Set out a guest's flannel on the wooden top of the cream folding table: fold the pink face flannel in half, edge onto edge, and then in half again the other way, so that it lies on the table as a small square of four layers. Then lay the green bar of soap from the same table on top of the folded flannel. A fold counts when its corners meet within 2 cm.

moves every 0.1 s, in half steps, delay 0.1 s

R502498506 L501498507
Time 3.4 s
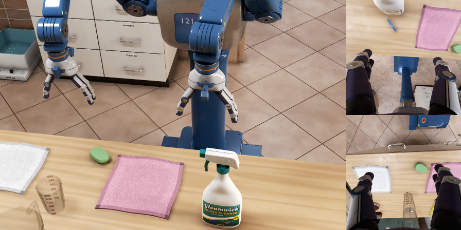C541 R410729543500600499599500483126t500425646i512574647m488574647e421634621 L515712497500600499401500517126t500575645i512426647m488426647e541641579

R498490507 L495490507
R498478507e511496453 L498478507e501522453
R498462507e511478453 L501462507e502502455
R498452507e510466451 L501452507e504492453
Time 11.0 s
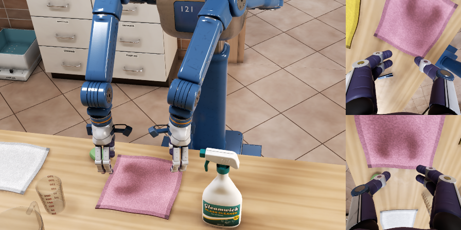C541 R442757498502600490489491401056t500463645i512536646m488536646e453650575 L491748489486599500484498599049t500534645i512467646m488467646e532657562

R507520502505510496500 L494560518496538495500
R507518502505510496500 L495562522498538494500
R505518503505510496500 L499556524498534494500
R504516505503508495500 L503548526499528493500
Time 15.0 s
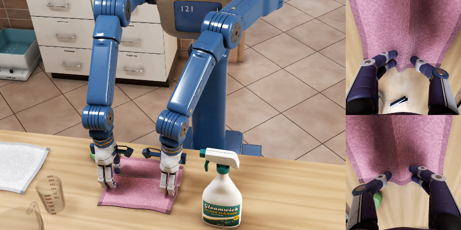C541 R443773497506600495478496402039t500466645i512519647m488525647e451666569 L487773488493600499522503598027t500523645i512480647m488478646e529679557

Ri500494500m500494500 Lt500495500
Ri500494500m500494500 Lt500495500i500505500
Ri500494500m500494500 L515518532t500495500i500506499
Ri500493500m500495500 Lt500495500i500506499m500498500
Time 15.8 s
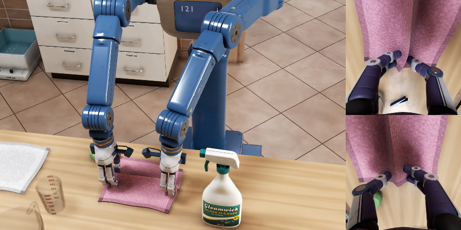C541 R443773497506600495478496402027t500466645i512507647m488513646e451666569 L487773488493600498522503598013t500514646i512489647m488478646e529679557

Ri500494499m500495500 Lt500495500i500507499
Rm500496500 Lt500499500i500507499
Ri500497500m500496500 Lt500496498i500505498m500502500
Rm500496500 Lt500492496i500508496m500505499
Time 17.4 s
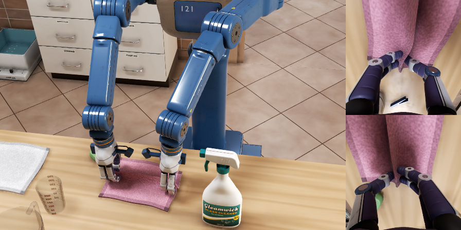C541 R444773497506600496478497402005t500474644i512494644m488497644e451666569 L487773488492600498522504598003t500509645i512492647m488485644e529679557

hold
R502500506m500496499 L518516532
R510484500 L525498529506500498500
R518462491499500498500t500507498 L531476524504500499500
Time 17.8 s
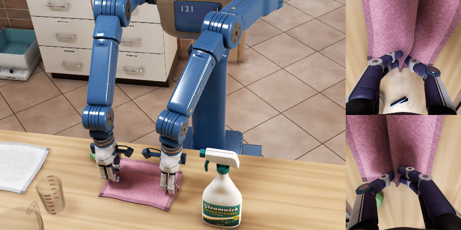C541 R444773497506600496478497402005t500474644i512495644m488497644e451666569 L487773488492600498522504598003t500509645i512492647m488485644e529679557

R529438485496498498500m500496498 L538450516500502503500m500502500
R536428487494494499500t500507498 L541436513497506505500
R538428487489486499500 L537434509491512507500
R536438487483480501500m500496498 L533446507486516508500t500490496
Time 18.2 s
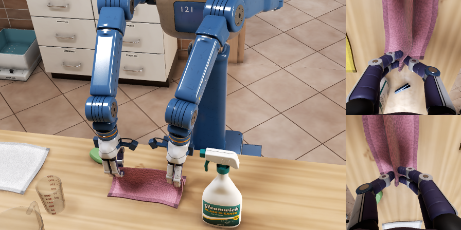C541 R449761492506599492481494402004t500475644i512496644m488496644e455660570 L492761486489599494523508597003t500508645i512492647m488485645e531666559

R532450492480476501500 L527458504483520508500
R529460495481476502500 L521466504482520506500i500512495
R529460495480476503500 L517464499481522508500m500502499
R529462495478476502500 L518464501481522508500m500503499
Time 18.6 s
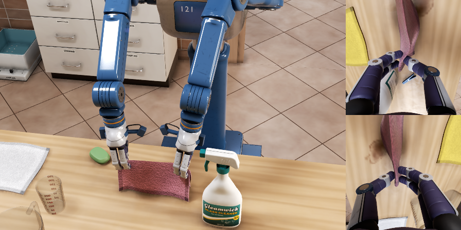C541 R455751489507598480497480402004t500475644i512496644m488496644e459651574 L497752485482597484535521591002t500508645i512491648m488485645e533653563

R528464496478474502500 L516468500481522508500
R528468493478474502500 L514472499481524505500
R528474493481476502500 L509478498481524505500i500513495
R528480493481476502500 L508480497480524503500
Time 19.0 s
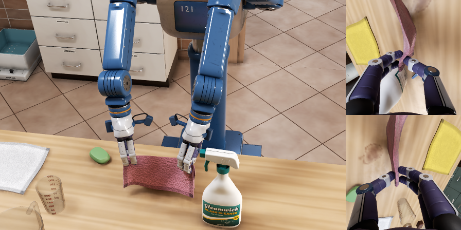C541 R460744486510594467514466407004t500475644i512496645m488496645e463645578 L501747483475593474547535581002t500507645i512491648m488486645e536645567

R528484493481474502500 L505484496480524501500
R528486493478474502500 L503486498480524501500
R528486493478474502500 L500490497480524501500
R529488495478474502500 L500492497479524499500
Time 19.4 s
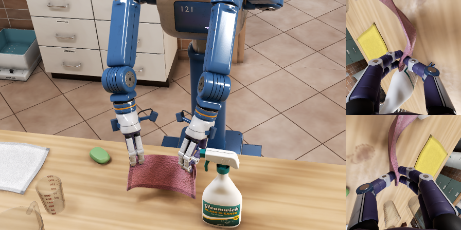C541 R465741483514589457530455416004t500475644i512496645m488496645e466642580 L502744480470589466559546567002t500507645i512491648m488486645e537642568

R529490495480474501500 L499492498480526498500
R528492496480476501500 L499492498480524498500
R526492497480476501500 L498494501480524498500
R526492497478476502500 L498496504480524498500t500491496
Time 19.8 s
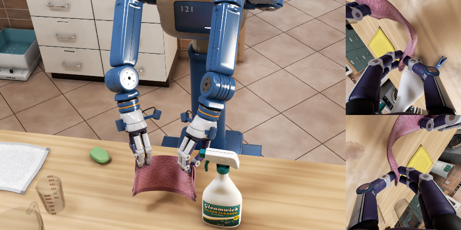C541 R471739480521583448544445429004t500476644i512496645m488496645e468641580 L501742477465584459569553549001t500507645i512491648m488486645e538641568

R523494500480480501500 L497496502480522498500
R521496501479480499500 L495496504480522498500
R521496504480482498500 L495498507480522498500
R521496504478482497500 L495498507480522498500
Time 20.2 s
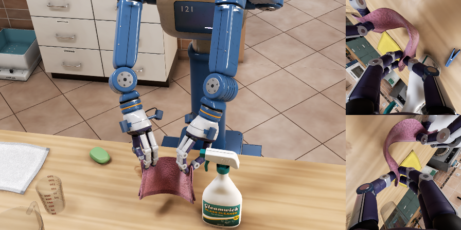C541 R475738478528575441553436444003t500476644i512496645m488496645e468641580 L500741476460579454576557531001t500507645i512491648m488486645e539641568

R521498504478482497500 L495500507481522495500
R524500504478482497500 L496502508482524494500t500491496
R527504504479482496500 L500504510484524492500
R531508506482484496500 L506506508485524491500
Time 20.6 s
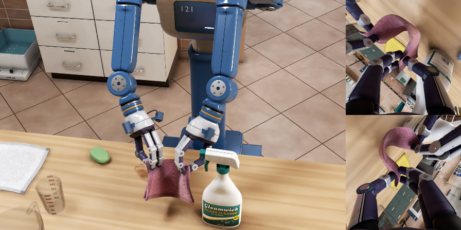C541 R479738477537565434557428461003t500476644i512496645m488496645e467642579 L499741475456575451582556511001t500507645i512491648m488486645e540641567

R533516510486486496500 L515510509490522487500
R536522513491490495500 L519514511493522485500
R529528518495494494500t500505499 L516516513496522482500
R516532520499496493500 L504518515498522484500
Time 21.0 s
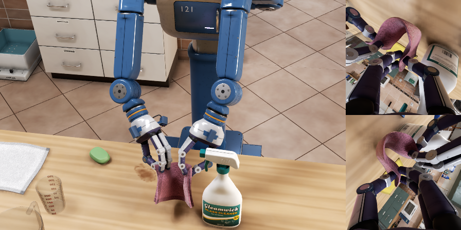C541 R485741477544558432558423472003t500477644i512496645m488496645e468646577 L502743474455576453587548494001t500507645i512491648m488486645e542642565

R496530521504500492500 L481516515497522487500
R476532521508502494500 L461514518498524488500
R463532524509504493500 L448512518498524491500
R457534526509504493500 L444512519499524493500
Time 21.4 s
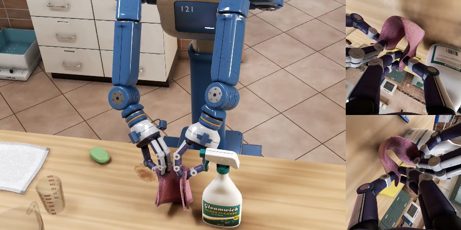C541 R483748480547558433555422470003t500477644i512496645m488496645e466649575 L497746475456580459590539480001t500507645i512491648m488486645e541645564

R459534525512504493500 L442512518499524496500
R461532521511504494500 L445510518498524494500
R465530520511504494500 L452512517496524495500
R471526521508504494500 L458512518498524497500
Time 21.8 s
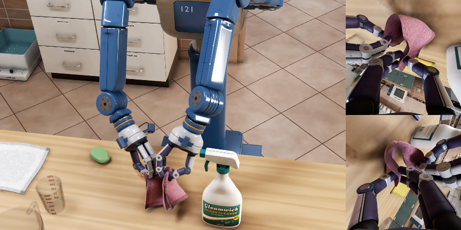C541 R474755484547561436549422462003t500477644i512496645m488496645e456652573 L486749477454582466587534465001t500507645i512491648m488486645e535651564

R476524519508504494500 L465510517496524498500
R481524518508504497500 L470510516496522498500
R482522516508504497500 L472510517496522501500
R484522515506504495500 L474512518496522501500
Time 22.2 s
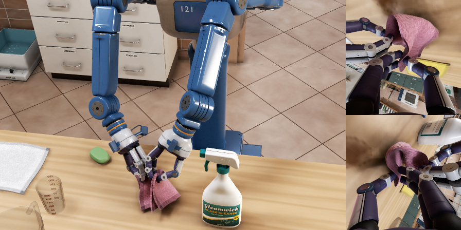C541 R468761487548563439546423456003t500477644i512496645m488496645e450656573 L478752478451582471581531451001t500507645i512491648m488486645e533656562

R486520514506502495500 L476512519494520499500t500491496
R487520516506502495500 L478512517494520499500
R487518516505502496500 L480508516496518501500
R490514513503502498500 L484506518497516500500
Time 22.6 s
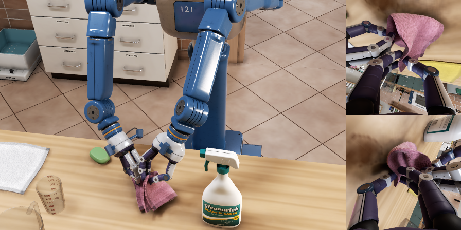C541 R465765488549564441542423452003t500477644i512496645m488496645e446659572 L473755479448582475574528439001t500507645i512491648m488486645e531660561

R496508511 L491502515
R499504508502502499500 Li500514494
L500496513
R505498506500500500500
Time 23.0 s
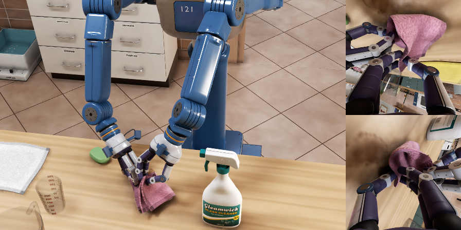C541 R463767489549564441541424450003t500477644i512496645m488496645e444660572 L471756480448582477571527435001t500507645i512491648m488486645e531663560

hold
hold
hold
R504498505 L501494514
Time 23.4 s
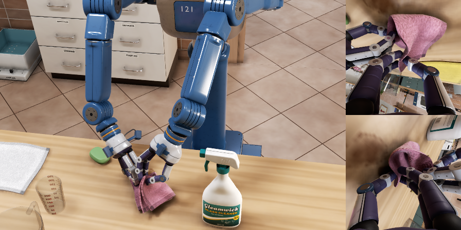C541 R463767489549565441541424450003t500477644i512496644m488496645e445660572 L471756480448582477571527435001t500507645i512491648m488486645e531663560

hold
hold
hold
hold
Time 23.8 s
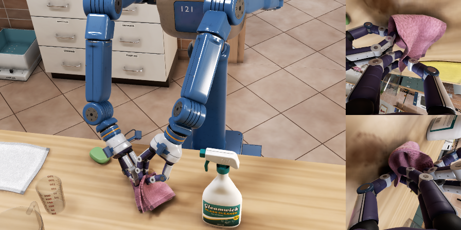C541 R464767489549565441541424450003t500477644i512496644m488496645e445661572 L472756480448582477571527435001t500507645i512491648m488486645e531662560

R500496510i500499499m500499499
R497494512t500501500i500511502m500511502
R496494514t500498501i500522502m500523502 L500496513
R497494512t500496502i500527502m500527502
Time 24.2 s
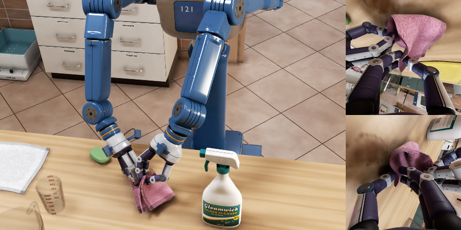C541 R463767490549565441541424450006t500478644i512500645m488500645e444660572 L472756480448582477571527435001t500507645i512491648m488486645e531662560

R497494512i500523501
R497496512i500514500m500513500 L500498513
R496496514i500506500 L498498514501504502500
R496492514t500499500i500503500 L497498515t500492497i500513495m500501500
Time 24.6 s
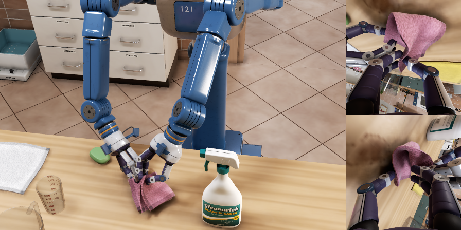C541 R462766491549565441541424450034t500474646i512524646m488524647e443659573 L471756480448582477571527435001t500507645i512491648m488486645e531662560

R492488516 L495502517501506502500t500496498i500510496m500498501
R489484522i500502500 L491504520501508502500t500497499i500509497
R482476529i500503500 L484510525501512502500
R477468536i500501500 L478516530501516502500i500510496
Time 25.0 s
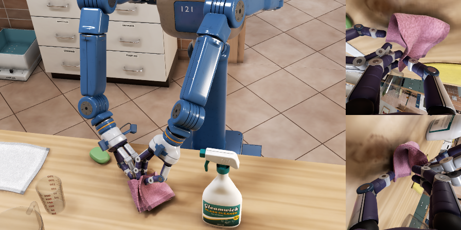C541 R460764494549564441541424450036t500473646i512526646m488526646e441657574 L470757481447582480568528433002t500507645i512491649m488485645e531664560

R474464538504500505500 L478522533504518502500t500496498
R476466537509500508500i500499500 L480520533506516501500t500495498
R481470531513500510500 L488516530506512501500
R486474527514500512500 L492516529506510501500
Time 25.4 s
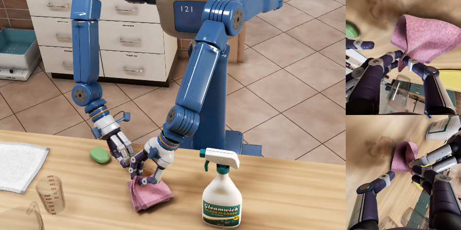C541 R454758500546568444543427447037t500473646i512527646m488526646e436649580 L465762485445583489561530427002t500507645i512491649m488484646e530669559

R486476524516500513500 L494516528506508501500m500501500
R484478525516500513500 L494518531507508499500i500511496
R487480523514500512500 L495514529506508498500t500494498
R489484519512500508500 L499514531506506498500
